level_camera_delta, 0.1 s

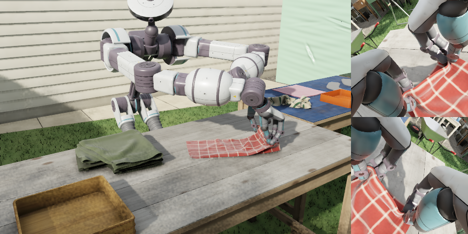R 379 523 1186, 0 100 -1, 91 1 41, 0, tips 22 57 152, 30 74 153, 6 59 152. L 360 522 1311, -1 100 1, -99 -1 16, 0, tips 21 -52 151, 30 -69 154, 6 -65 152. Base. Camera 1383, -1 33 94, 100 2 0

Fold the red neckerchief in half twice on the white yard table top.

R500498500t503526487i499484494m500495497 L500499500500500500500t503475489i499519492m501506497 B500500500
